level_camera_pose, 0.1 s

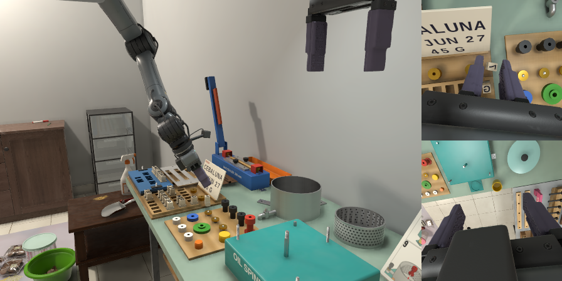R 191 -4 453, 0 100 0, 43 0 -90, 94. L -25 362 949, 49 87 9, 17 1 -99, 27. Base. Camera 455, 0 23 97, 100 2 0
R548499363500600500543500410094 L494591487549587509517501401027 B500500500

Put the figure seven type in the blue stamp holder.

L494596486549587509517500401027
